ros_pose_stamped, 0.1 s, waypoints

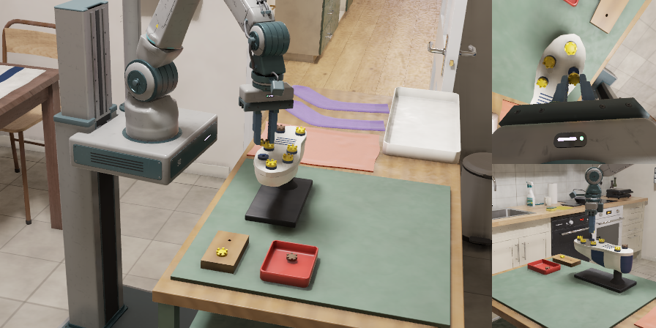R 473 -263 1092, 0 0 -100, -79 -61 0, 21. Base. Camera 940 -1707 1712, -30 86 -41, 94 35 4
pose: {position: {x: 0.4729, y: -0.2627, z: 1.0920}, orientation: {x: 0.898, y: -0.439, z: 0.001, w: 0.002}}
gripper: {position: 0.0211}
base: {forward: 0.0000, left: 0.0000, turn_left: 0.000}

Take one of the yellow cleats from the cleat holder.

pose: {position: {x: 0.4737, y: -0.2633, z: 1.0910}, orientation: {x: 0.898, y: -0.440, z: 0.001, w: 0.002}}
gripper: {position: 0.0001}
base: {forward: 0.0011, left: 0.0000, turn_left: 0.000}
